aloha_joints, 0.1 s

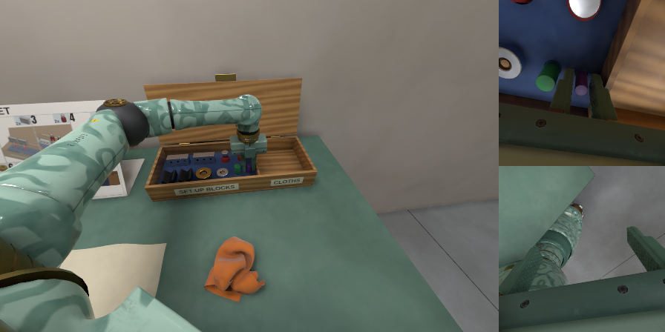R joints 141 74 -102 139 162 -124 110, 298 -285 1107, 0 0 -100, 0 -100 0, 110. L joints 93 38 -94 79 119 -99 106, 569 238 910, -1 -1 -100, 55 -83 0, 22. Torso joints 303. Base. Head 26 43. Camera 155 36 1344, 66 32 -68, 43 -90 0
[1.631, 0.655, -1.632, 1.377, 2.071, -1.735, 1.844, 0.20, 2.453, 1.290, -1.781, 2.432, 2.833, -2.163, 1.919, 1.00, 0.303, 0.000, 0.000, 0.000, 0.449, 0.750]

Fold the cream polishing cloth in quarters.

[1.637, 0.657, -1.632, 1.381, 2.078, -1.741, 1.849, 0.26, 2.453, 1.290, -1.781, 2.432, 2.834, -2.163, 1.919, 1.00, 0.303, 0.000, 0.000, -0.001, 0.446, 0.749]
